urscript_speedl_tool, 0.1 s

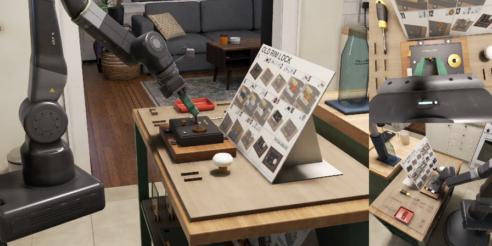R 15 430 1416, 53 84 5, 22 -8 -97, 26. Base. Camera 542, -1 31 95, 100 2 0

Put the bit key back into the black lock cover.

speedl(in_tool([0.001, 0.005, 0.001, 0.03, 0.06, 0.03]), a=5)
rq_move(171)
set_base([0.000, 0.000, 0.00])
